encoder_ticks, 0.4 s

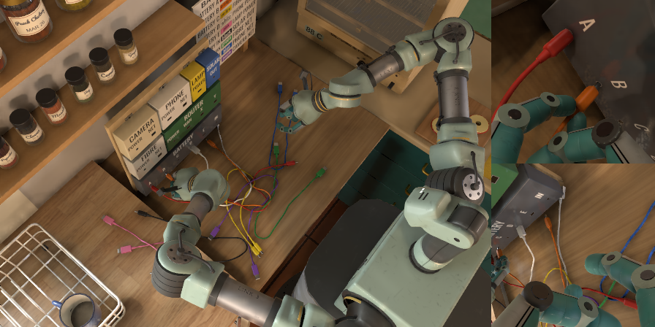R joints 117 56 -124 128 -136 54 47, 520 -210 169, 58 27 -77, -69 -33 -64, 31, tips 0 28 103, 18 10 147, -18 11 147. L joints 95 20 -120 94 -152 66 78, 656 96 47, 64 -1 -76, 76 -1 64, 14, tips 0 -27 100, 8 -1 144, -9 -1 144. Torso joints 384. Base. Camera 148 435 1333, 27 -36 -89, -77 -64 2
3378,2686,637,3508,505,2665,2578,31,0,28,103,18,10,147,-18,11,147,3127,2281,679,3113,318,2794,2935,14,0,-27,100,8,-1,144,-9,-1,144,384,0,0,2048

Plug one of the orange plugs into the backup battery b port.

3378,2686,637,3507,506,2665,2578,31,0,28,102,18,10,146,-17,11,147,3129,2282,681,3107,324,2791,2929,11,0,-27,101,-6,2,136,6,2,136,384,0,0,2048
